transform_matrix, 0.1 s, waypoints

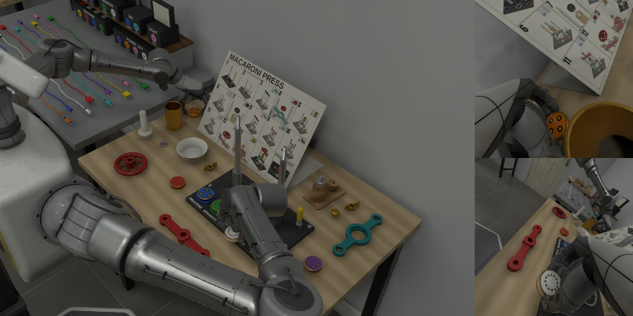R 448 -233 845, 0 0 -100, 12 99 0, 41, tips 14 20 134, 26 77 136, 6 76 135, -12 47 60. L 768 318 776, 1 0 -100, -82 57 -1, 54, tips 13 -14 134, 26 -84 135, 7 -85 135, -11 -43 71. Base. Camera -134 -847 1869, 52 53 -67, 73 -68 2
right matrix: -0.993 0.121 -0.004 0.448 0.121 0.993 0.000 -0.233 0.004 0.000 -1.000 0.845; gripper: 0.041; thumb: 0.014 0.020 0.134; index: 0.026 0.077 0.136; middle: 0.006 0.076 0.135; ring: -0.012 0.047 0.060
left matrix: -0.568 -0.823 0.005 0.768 -0.823 0.568 -0.001 0.318 -0.002 -0.005 -1.000 0.776; gripper: 0.054; thumb: 0.013 -0.014 0.134; index: 0.026 -0.084 0.135; middle: 0.007 -0.085 0.135; ring: -0.011 -0.043 0.071
base: 0.000 0.000 0.000

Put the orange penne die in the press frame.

right matrix: -0.916 0.401 0.002 0.485 0.401 0.916 0.001 -0.202 -0.002 0.002 -1.000 0.851; gripper: 0.027; thumb: 0.015 0.042 0.130; index: 0.025 0.065 0.133; middle: 0.007 0.066 0.132
left matrix: -0.558 -0.830 0.001 0.767 -0.830 0.558 0.005 0.318 -0.005 0.002 -1.000 0.774; gripper: 0.041; thumb: 0.014 -0.020 0.134; index: 0.026 -0.077 0.135; middle: 0.007 -0.077 0.135
base: 0.000 0.000 0.001
